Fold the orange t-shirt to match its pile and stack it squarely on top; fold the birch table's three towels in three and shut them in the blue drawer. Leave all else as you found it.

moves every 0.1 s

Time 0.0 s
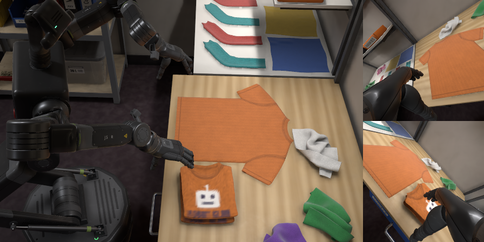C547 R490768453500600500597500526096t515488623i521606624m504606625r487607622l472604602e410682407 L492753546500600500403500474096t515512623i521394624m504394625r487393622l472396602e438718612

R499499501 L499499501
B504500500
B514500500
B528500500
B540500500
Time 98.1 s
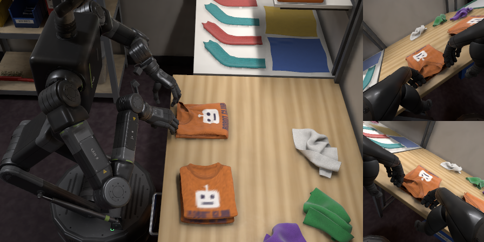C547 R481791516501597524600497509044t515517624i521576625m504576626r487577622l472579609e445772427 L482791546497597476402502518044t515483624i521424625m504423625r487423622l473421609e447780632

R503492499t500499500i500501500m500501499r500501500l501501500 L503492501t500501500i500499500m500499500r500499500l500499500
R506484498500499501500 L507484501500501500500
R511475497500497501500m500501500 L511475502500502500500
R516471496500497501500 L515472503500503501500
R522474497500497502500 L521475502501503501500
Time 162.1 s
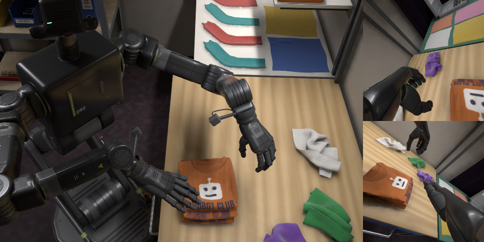C547 R484757414504600500597496478029t555604574i527643597m504653602r483642601l461621587e387711384 L551751442500600500438500579050t515486624i521420625m504420625r487420622l472418609e529744527

R474496463500504502500r499503496e467498497 L484498486499507500500
R475496462500505501500 L483499485500507500500
R475497462500505501500 L483499486500507500500
R476498463500505501500 L483499486500507500500
R479497467500504501500r500503496 L484499488500506500500
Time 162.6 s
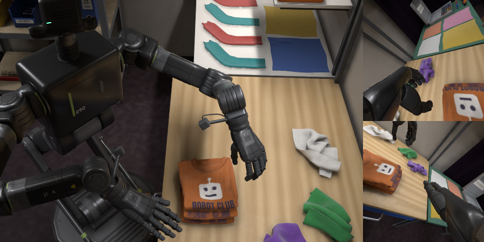C547 R472756395502600500595498470029t555604574i527643597m504653602r482642601l461622587e371712383 L543750434500600500449500586050t515486624i521420625m504420625r487420622l472418609e528744521

R483497474500503501500 L486499490500505500500
R488498480500502501500 L490499493500504500500
R493499489500502501500 L494499496
hold
hold
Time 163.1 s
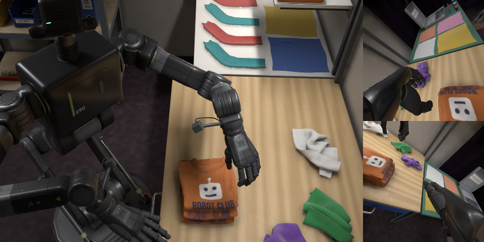C547 R466756386500600500594500466029t555604574i527643597m504653602r483642601l461622587e365713383 L538750430500600500454500589050t515486624i521420625m504420625r487420622l472418609e527744518

R500498501
hold
Rl499502497
hold
R500499502 L500499502
R501499503l500502498
L500499502
hold
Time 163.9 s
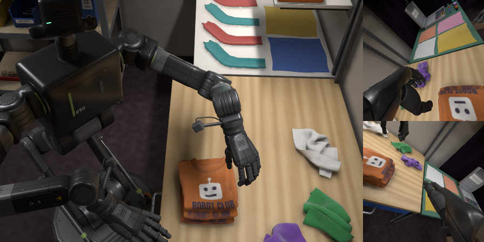C547 R467756386500600500594500466029t555604574i527643597m504653602r483642601l460623586e365713383 L538750431500600500453500589050t515486624i521420625m504420625r487420622l472418609e527744518

Rl500501498
hold
Rt501500501i500500501r499504495
Rt514488507i499494507m500497503r500504496
Rt523461525i496481518m500485513r501496503l500501499
Rt509432540i495472522m500470519r503481515l504495505
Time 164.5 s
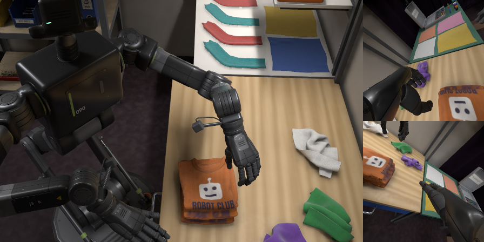C547 R467756386500600500594500467036t569591582i526636605m504648607r483643600l461622587e365713383 L538750431500600500453500589050t515486624i521420625m504420625r487420622l472418609e527744518

Rt470413543i496473518m500466517r504474518l507491510
Rt441420526i498482510m500470510r504472515l510484514
Ri499489505m500482504r502481508l508487510
Rt471475497l504493506
Rt490491497l501497502
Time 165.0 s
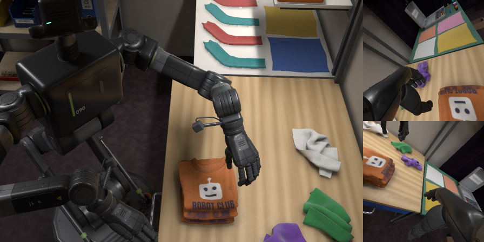C547 R467756386500600500594500467096t519491624i521607624m504607625r487608621l471604602e365713383 L538750431500600500453500589050t515486624i521420625m504420625r487420622l472418609e527744518

Rt496497499 B500500501
B502501508
B504501519
R501499501 B507502531
B510503543
